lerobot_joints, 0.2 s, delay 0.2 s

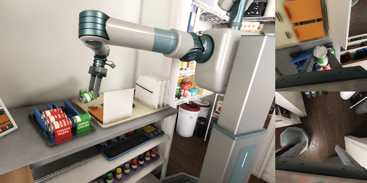R joints 21 109 -53 139 -102 56 -140, 278 -497 142, 0 0 -100, 0 -100 0, 128. L joints 49 98 -64 117 -101 88 129, 330 636 165, -17 22 -96, -95 -30 10, 53. Torso joints 762. Base. Camera -527 752 467, 87 -40 -29, -39 -92 10
{"right_j1.pos": 21.0, "right_j2.pos": 109.5, "right_j3.pos": -53.3, "right_j4.pos": 139.1, "right_j5.pos": -101.6, "right_j6.pos": 56.1, "right_j7.pos": -139.6, "right_grip.pos": 100, "left_j1.pos": 49.3, "left_j2.pos": 97.6, "left_j3.pos": -64.5, "left_j4.pos": 117.4, "left_j5.pos": -100.6, "left_j6.pos": 88.1, "left_j7.pos": 129.4, "left_grip.pos": 42, "t1.pos": 762.0, "forward.pos": 0.0, "left.pos": 0.0, "turn_left.pos": 0.0}

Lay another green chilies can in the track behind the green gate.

{"right_j1.pos": 20.8, "right_j2.pos": 109.0, "right_j3.pos": -53.5, "right_j4.pos": 139.0, "right_j5.pos": -102.2, "right_j6.pos": 56.1, "right_j7.pos": -139.4, "right_grip.pos": 100, "left_j1.pos": 46.2, "left_j2.pos": 97.8, "left_j3.pos": -75.7, "left_j4.pos": 118.5, "left_j5.pos": -125.3, "left_j6.pos": 83.9, "left_j7.pos": 146.1, "left_grip.pos": 34, "t1.pos": 765.8, "forward.pos": 0.0, "left.pos": -0.1, "turn_left.pos": 0.0}
